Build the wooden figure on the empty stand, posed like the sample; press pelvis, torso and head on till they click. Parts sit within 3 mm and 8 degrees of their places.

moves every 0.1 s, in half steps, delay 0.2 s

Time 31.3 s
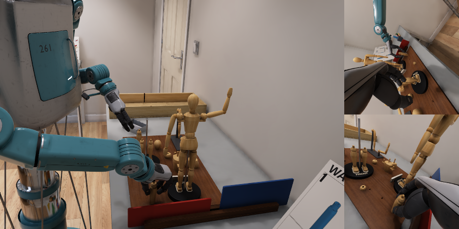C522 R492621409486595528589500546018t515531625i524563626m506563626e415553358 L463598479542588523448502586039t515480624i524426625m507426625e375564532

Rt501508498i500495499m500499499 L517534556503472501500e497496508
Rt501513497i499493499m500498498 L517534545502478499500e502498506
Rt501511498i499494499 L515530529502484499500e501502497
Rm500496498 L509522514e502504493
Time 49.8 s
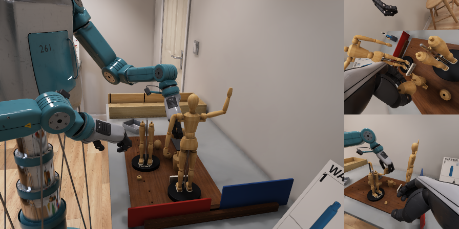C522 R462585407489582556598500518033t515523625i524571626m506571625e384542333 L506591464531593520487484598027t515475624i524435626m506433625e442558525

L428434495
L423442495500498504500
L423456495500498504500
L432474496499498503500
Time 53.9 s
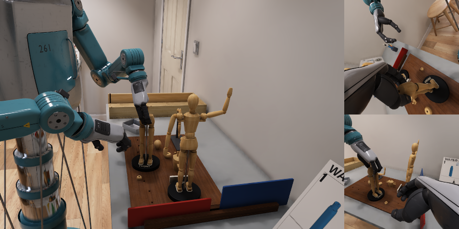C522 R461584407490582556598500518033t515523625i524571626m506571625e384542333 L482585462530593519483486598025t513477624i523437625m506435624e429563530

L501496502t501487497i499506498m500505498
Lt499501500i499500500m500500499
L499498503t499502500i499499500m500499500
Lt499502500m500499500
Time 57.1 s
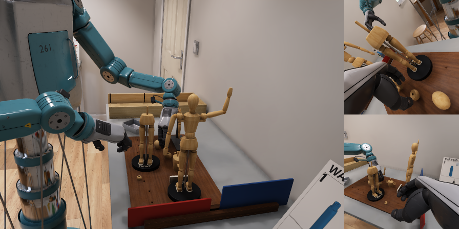C522 R462584407489582556598500518033t515523625i524571626m506571625e384542333 L501615477514599497520500598045t515483624i523423625m506423626e439558530

L506524500
L510548498
L510554498
L508548499t500497500i500503500m500503500
L504536499t500495500i500505500m500506500
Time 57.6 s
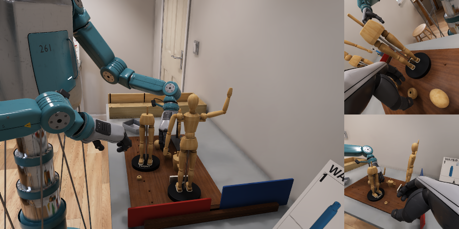C522 R462585407489582556598500518033t515523625i524571626m506571625e384542333 L503623477513599497520500598045t515483624i523423625m506423626e441558526

L502524499t500495500i500505500
L502512499t500495500i500505500m500506500
Lt500496500i500505500m500506500
Lt500496500i500505500m500506500
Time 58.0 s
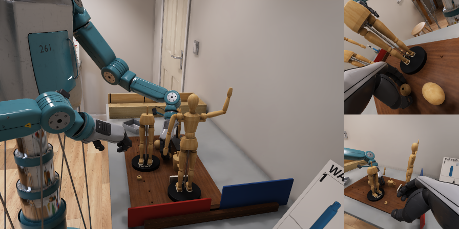C522 R462584407489582556598500518033t515523625i524571626m506571625e384542333 L504629477514599497520500598035t515479624i523428625m506429626e443557523

Lt500496500i500505500m500506500
Lt500495500i500505500m500506500
Lt500498500i500505500m500501500
Lt500501500i500506500
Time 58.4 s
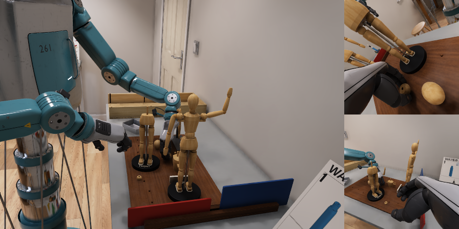C522 R462584407489582556598500518033t515523625i524571626m506571625e384542333 L504629476514599497520500598024t515474625i524434626m506436626e443557523

Lt500496499i500502499m500504498
Lt501490498i500503499m500506498
Lt501485496i499504498m500507497
L500498500t501488497i499503499m500506498
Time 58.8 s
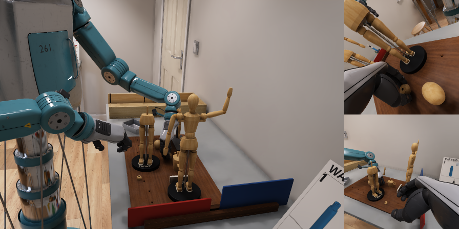C522 R462584407489582556598500518033t515523625i524571626m506571625e384542333 L504629476514599497520500598023t515475625i524437626m506437626e443557523

L500490500t500490498i499504499
L502476499
L502458499500498500500
L499442498500496500500
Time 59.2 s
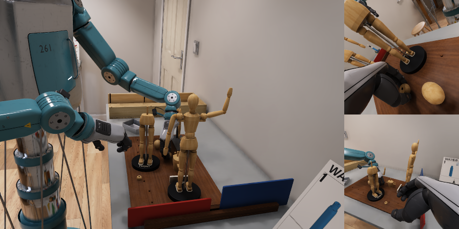C522 R462584407489582556598500518033t515523625i524571626m506571625e384542333 L504626476514599497520500598021t516473624i524437625m506437626e442557524

L499424496501492502500
L497408493499488503500t500488497m500507498
L492400490499486503500t501487496i499505498
L485402489499484503500t501486496m500508497
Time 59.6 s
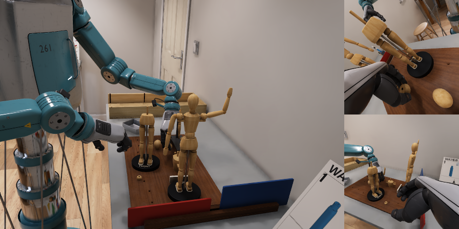C522 R462584407489582556598500518033t515523625i524571626m506571625e384542333 L503610476513599498514500599021t515473625i524437625m506437626e440557530

L480402486499484503500e493500511
L477402485499484503500
L473406480501484502500
L469408480500484500500
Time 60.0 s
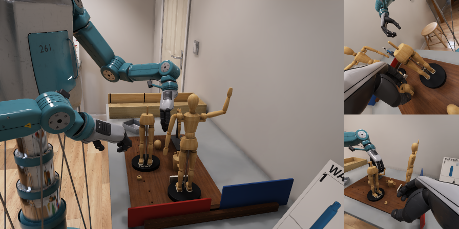C522 R462584407489582556598500518033t515523625i524571626m506571625e384542333 L499589473512599499502501600021t516473624i523437625m507437626e439557533

L460412474500484500500
L452420469500486500500
L447436467500488500500
L447456469500490500500e498510477
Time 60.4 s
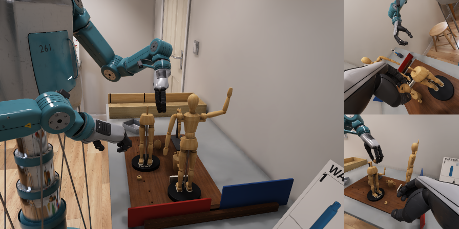C522 R462584407489582556598500518033t515523625i524571626m506571625e384542333 L491570468513599501491500600021t516473624i523437625m507437626e440556533

L464488477500494500500
L481514488
L494520496t500489497
L500514500t500491498i500504499m499507497
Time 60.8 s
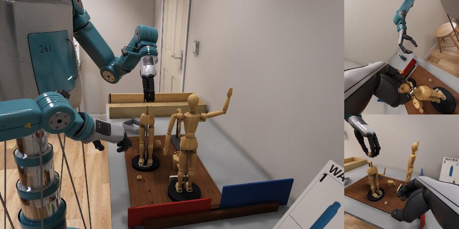C522 R461584407489582556598500518033t515523625i524571626m506571625e384542333 L483566463514599502486500599021t516473624i523437625m507437626e438559530

L500508500
L500502500500498500500
L500500500i499503500m500506498
L500500500500500500500
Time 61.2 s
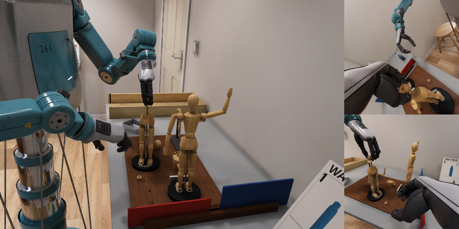C522 R462584407489582556598500518033t515523625i524571626m506571625e384542333 L483568463513599502485500599021t516473624i524437625m506437626e437559530

hold
hold
L499502503
L499506503
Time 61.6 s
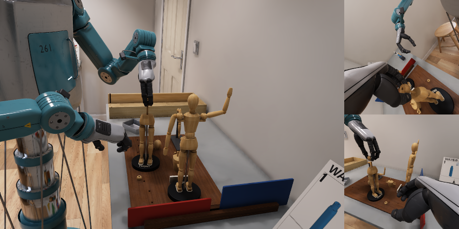C522 R462584407489582556598500518033t515523625i524571626m506571625e384542333 L483568463513599502485500599021t516473624i523437626m506437626e437559530

L500508500
L500508500
L500508500
L500508500502500499500
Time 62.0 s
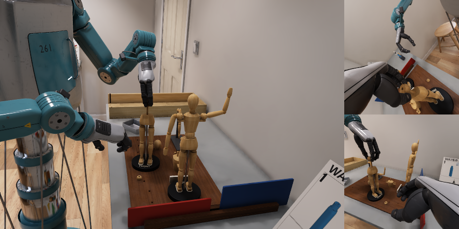C522 R462584407489582556598500518033t515523625i524571626m506571625e384542333 L483569463513599502485500599021t516473624i523437626m506437626e436560531

L500510500
hold
hold
L500500500
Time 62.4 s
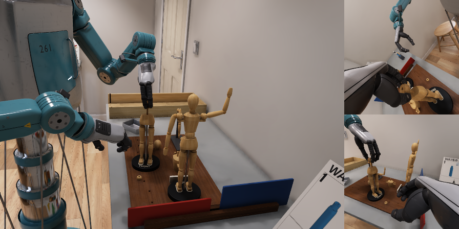C522 R462584407489582556598500518033t515523625i524571626m506571625e384542333 L482571463514599503485499599021t516473624i523437626m506437626e436560531

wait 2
L500504500
L500508500
L500510500
L500510500499500498500t499490498i500504499
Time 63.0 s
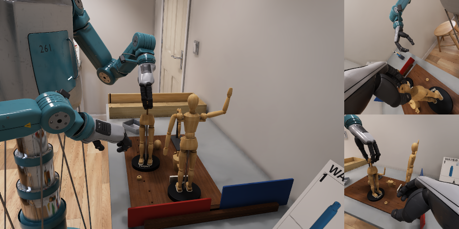C522 R462584407489582556598500518033t515523625i524571626m506571625e384542333 L482572463514599503485499599021t516473624i523437626m506437626e435560531

L500510500
L500510500
L500512500
L500512500
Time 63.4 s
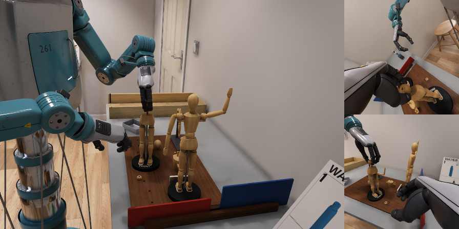C522 R462584407489582556598500518033t515523625i524571626m506571625e384542333 L482574463514599502485500599021t515473624i524437626m506437626e434561532

L500510500
L500510500
L500510500
L500510500
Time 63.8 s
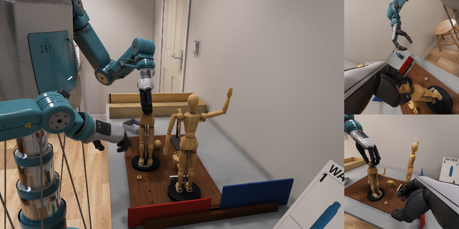C522 R462584407489582556598500518033t515523625i524571626m506571625e384542333 L482576463514599502485500599021t515473624i524437626m506437626e433561532

hold
hold
hold
Lt500495499i500502499m500503499
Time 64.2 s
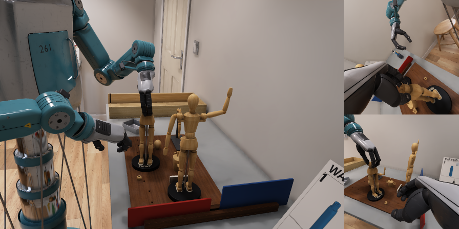C522 R462584407489582556598500518033t515523625i524571626m506571625e384542333 L482577463515599502485500599021t515473624i524437626m506437626e432561532

Lt501500500i500501500m500501500
Lt500501500i500499500m500499500
Lt500501500i500498500m500498500
Lt500502500i500497500m500497500
Lt500503500i500497500m500497500
Lt500508500i500491500m500491500
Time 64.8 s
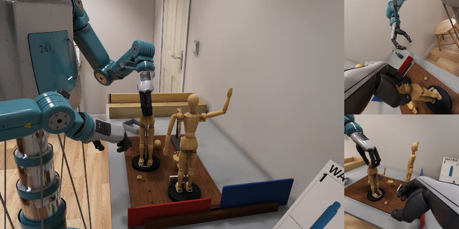C522 R462584407489582556598500518033t515523625i524571626m506571625e384542333 L482577463514599502485500599025t515475625i524436625m506435626e432561532

Lt500505500m500492499
Lt500502500m500495499
hold
hold
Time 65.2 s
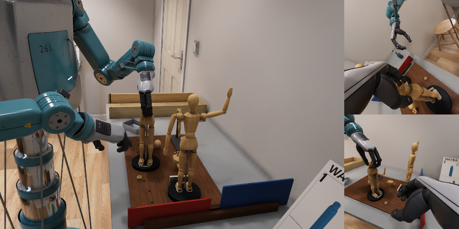C522 R462584407489582556598500518033t515523625i524571626m506571625e384542333 L482577463514599502485500599039t515481625i524427626m506426626e432561532

hold
L498492501
L496476501
L497462499499496498500
L499456496499490498500
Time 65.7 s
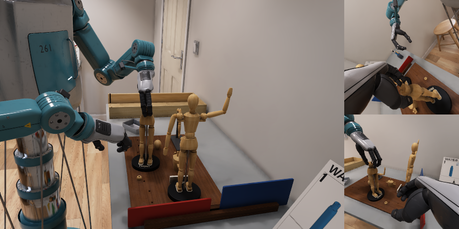C522 R462584407489582556598500518033t515523625i524571626m506571625e384542333 L482574463515599502485500599039t515481625i524426626m506426625e433561532

L510460488504482499500t500504500i499496500m500496500
L528470477506472498500e529496453
L543486471507466497500
L544500470508466499500
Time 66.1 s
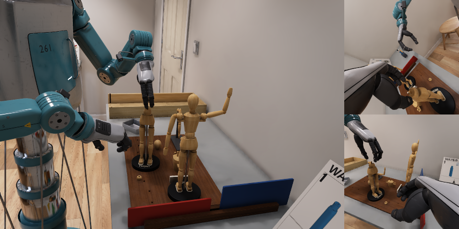C522 R462584407489582556598500518033t515523625i524571626m506571625e384542333 L485567460516599506472498596045t515483625i524423626m506423625e438560527

L541510474510466498500
L536516478510466498500e525486471
L533522479511464500500e530482482
L529528480512464498500e528482483
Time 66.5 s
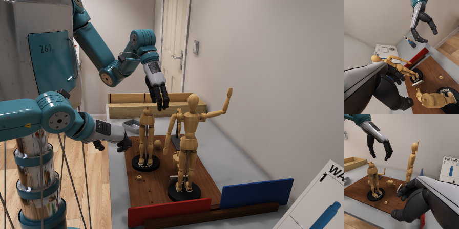C522 R462584407489582556598500518033t515523625i524571626m506571625e384542333 L494569455512597518445491583047t515484625i523422625m506422625e443558518

L526532484511466496500e523484483
L525532486509466496500e520484484
L523534487509466495500e513488478
L521536488508466493500
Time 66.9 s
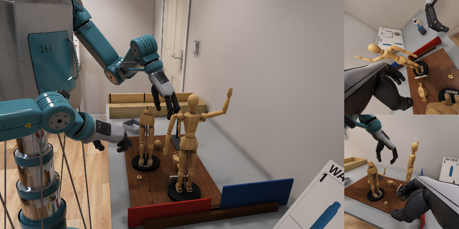C522 R462584407490582556598500518033t515523625i524571626m506571625e384542333 L499575452508596528428486568047t515484625i523422625m506422625e449554514

L519538488507466489500
L517538489506468487500
L516540492506468487500
L517540494503468486500
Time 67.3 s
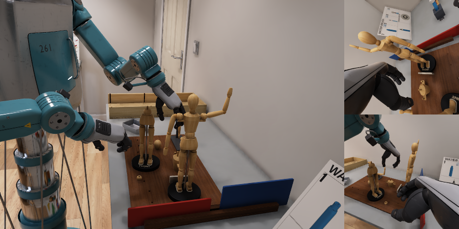C522 R462585407489582556598500518033t515523625i524571626m506571625e384542333 L504584449507593536411490544047t515484625i523422625m506422625e448554507

L516542492503468484500
L517542494503466484500
L517546494501466485500e495496465
L518550495501468487500e504488466
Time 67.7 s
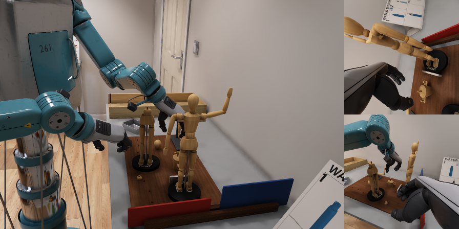C522 R462584407489582556598500518033t515523625i524571626m506571625e384542333 L507592448507592539403498523047t515484625i523422625m506422625e445555499

L519550499502470489500e511484466
L518548502501472491500e511480466
L512542504501476491500e510482470
L507532506500484496500e505486479
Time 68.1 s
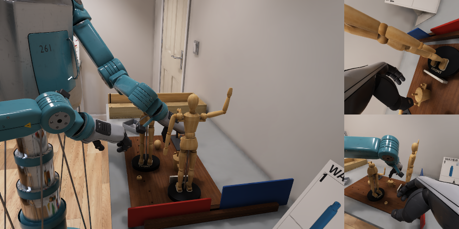C522 R462585407489582556598500518033t515523625i524571626m506571625e384542333 L511603448505591542400506499047t515484625i523422625m506422625e447552491

L503522507499490498500e503494490
Le501496497
L501502502500500500500
hold
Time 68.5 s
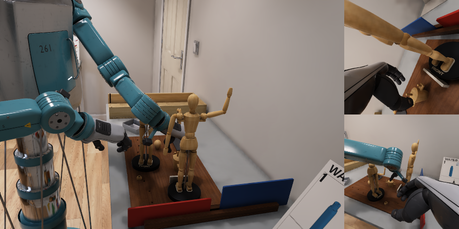C522 R462584407490582556598500518033t515523625i524571626m506571625e384542333 L512607449504590543401509491047t515484625i523422625m506422625e448550488

hold
L499522509
L499542520e502502510
L498550524e507498512
L502544523t500495500i500503500m500503500e507498508
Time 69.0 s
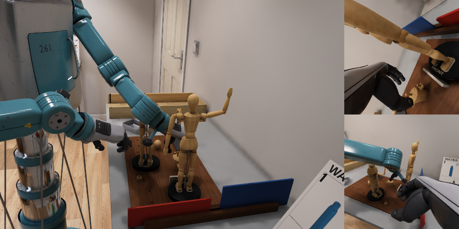C522 R462585407489582556598500518033t515523625i524571626m506571625e384542333 L512611451504590543401508491047t515484625i523422625m506422625e448550489

L502536516t500493500i500505500m500505500e504498505
L502522510i500505500m500505500e503498501
L500510506t500495500i500505500m500505500e503498501
Lt500495500i500505500m500505500
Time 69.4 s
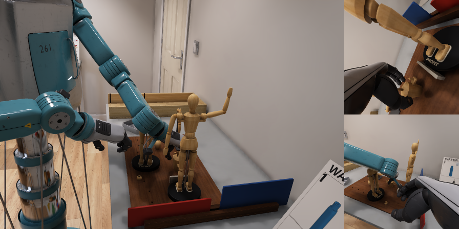C522 R462585407489582556598500518033t515523625i524571626m506571625e384542333 L512619455504590543401508491038t515479625i523426626m506426625e449549490

L500500500t500495500i500505500m500505500
Lt500495500i500505500m500505500
Lt500500499i500501500m500505500
Lt501494498i500503499m500502499
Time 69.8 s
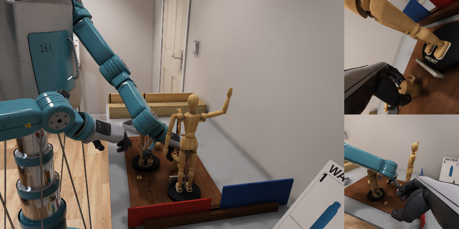C522 R462584407489582556598500518033t515523625i524571626m506571625e384542333 L512620456504590543401508491029t515475625i524431626m506431625e449549490

Lt501485496i499506498m500504498
Lt502477494i499510498m500507497
Lt502477493i499511497m500509496
Lt502479494
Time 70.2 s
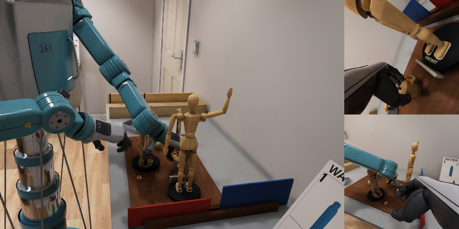C522 R462584407489582556598500518033t515523625i524571626m506571625e384542333 L512620455504590543401508491026t515473624i524431626m506433625e449549490

L500498500
L500488500
L500476500e513496517
L497460497500502500500e519492527
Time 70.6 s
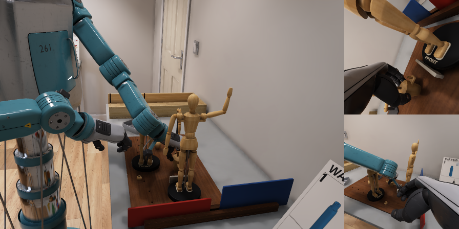C522 R462584407489582556598500518033t515523625i524571626m506571625e384542333 L512620455504590543401508491026t515473624i524432625m507433625e449549490

L492448495500506500500e520494535
L481442488500518500500e516498547
L472442487500530500500
L470446490501536502500
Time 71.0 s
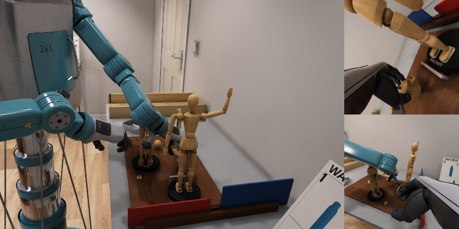C522 R462585407489582556598500518033t515523625i524571626m506571625e384542333 L510609454507590542400509498026t515473624i524432625m507433625e453548498

L474450495501536502500
L480452497501536502500
L481454501501536502500
L484454504500536500500
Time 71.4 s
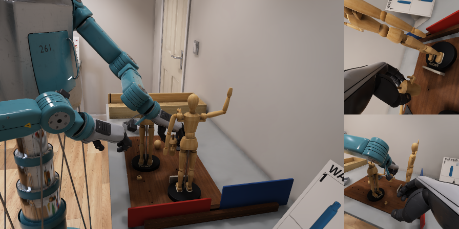C522 R462584407489582556598500518033t515523625i524571626m506571625e384542333 L505599452516590539403509521026t515473624i524432625m507433625e456548511

L485454506500536500500
L485456506501538502500
L488458507500538500500
L488458507498536501500
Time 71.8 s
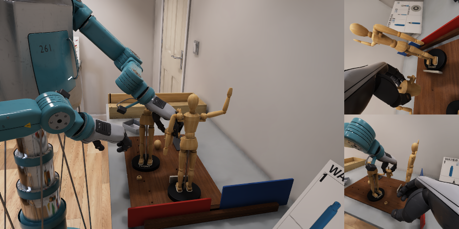C522 R462584407489582556598500518033t515523625i524571626m506571625e384542333 L502589453527590533412508547026t515473624i524432625m507433625e458544523

L488460509499536503500
L488460509501536502500
L488460509500536500500
L486460509500536500500
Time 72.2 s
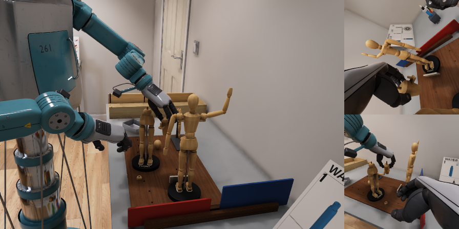C522 R462584407489582556598500518033t515523625i524571626m506571625e384542333 L500580454534591525429508570026t515473624i524432625m507433625e459538534

L486460509498538501500
L487460511498538501500
L487460511500536500500
L487458511501536502500
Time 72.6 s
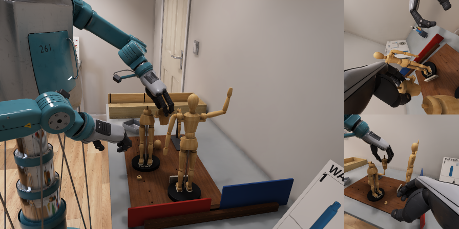C522 R462584407489582556598500518033t515523625i524571626m506571625e384542333 L496570456540591512454509588026t515473624i524432625m507433625e459531544

L485458512499536503500
L482458513498536501500
L476458516500536500500
L470460518500536500500
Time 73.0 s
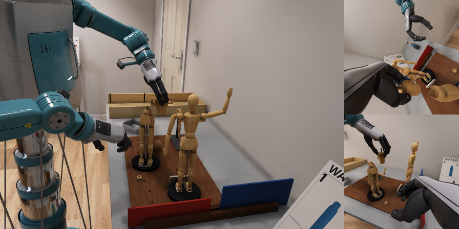C522 R462585407489582556598500518033t515523625i524571626m506571625e384542333 L494562458542591502476509597026t515473624i524432625m507433625e459521553

L465468520501536502500
L461486521499532503500
L462502519498528501500
L475516512500522500500
